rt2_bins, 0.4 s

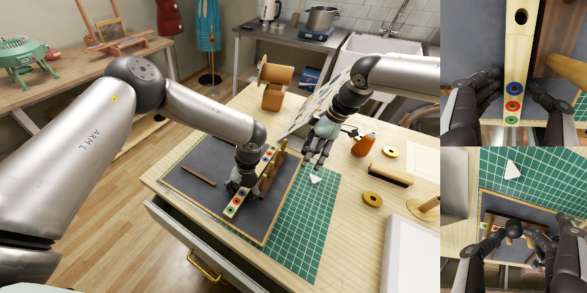R 642 -234 175, 1 21 -98, -100 4 0, 25, tips 0 -22 144, 23 78 145, 0 21 146, -23 79 145. L 513 -18 36, -1 0 -100, -45 -89 0, 46, tips 0 33 145, 23 -31 147, 0 -31 146, -23 -31 146. Base. Head 8 46. Camera 137 10 672, 68 10 -72, 14 -99 0

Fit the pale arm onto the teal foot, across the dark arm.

0 128 128 128 128 128 128 234 128 128 128 128 128 128 128 128 128 128 128 128 128 128 128 128 128 128 187 128 124 128 128 133 128 128 132 128 128 133 128 128 128 128 128 128
